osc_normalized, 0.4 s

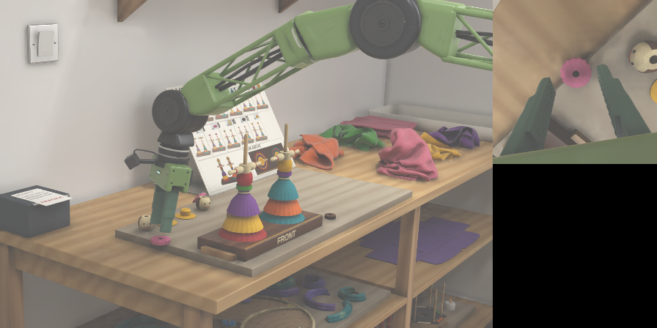R 1157 253 853, 8 15 -99, 87 -50 0, 50. Camera 95 1469 1389, 56 -80 -24, -81 -58 3

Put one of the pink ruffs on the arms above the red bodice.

[0.000, 0.001, -0.030, 0.000, 0.000, 0.000, 0.04]
